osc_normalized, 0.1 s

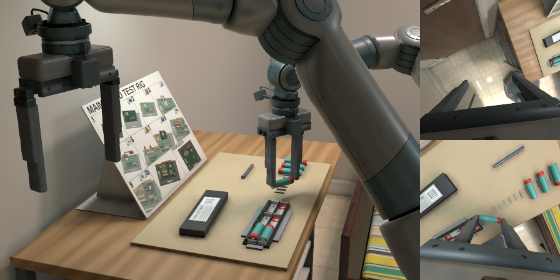R 585 -200 63, 0 0 -100, -37 -93 0, 64. L 559 457 307, 0 0 -100, 0 -100 0, 128. Base. Camera -47 962 599, 56 -76 -32, -81 -59 -1

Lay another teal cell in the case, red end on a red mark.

[-0.025, 0.055, -0.001, -0.002, -0.001, 0.118, 0.16, 0.000, 0.000, 0.000, 0.000, 0.000, 0.000, -1.00, 0.000, 0.000, 0.000]
